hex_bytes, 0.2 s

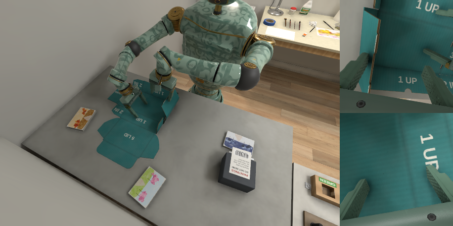R -158 689 543, 42 89 -19, -42 0 -91, 90. L -41 565 533, -12 99 6, -89 -13 45, 84. Base. Camera 707, 0 80 60, 100 0 0

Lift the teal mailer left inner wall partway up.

8008008008008008002E97F58BB8188977FB8033D37FE803803
